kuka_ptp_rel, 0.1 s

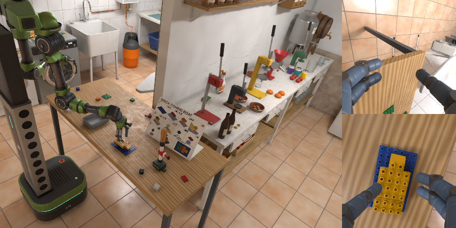R joints 64 1 98 34 -86 90, 317 -600 98, 0 -24 -97, -92 -37 9, 51, tips 0 -35 146, 12 34 147, -12 34 147. L joints 45 -8 99 75 -52 107, 508 418 141, 62 -14 -77, 78 1 62, 51, tips 0 35 145, 12 -34 147, -12 -34 146. Torso joints 816. Base. Camera -486 -1644 1259, 63 52 -58, 69 -71 12

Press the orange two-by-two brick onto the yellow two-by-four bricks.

R: PTP_REL {A1 -4.06, A2 -3.45, A3 3.07, A4 -1.43, A5 2.70, A6 -2.38}
R: GRIP(51.9)
L: PTP_REL {A1 -0.03, A2 -0.05, A3 0.07, A4 -0.02, A5 0.02, A6 0.02}
L: GRIP(51.2)
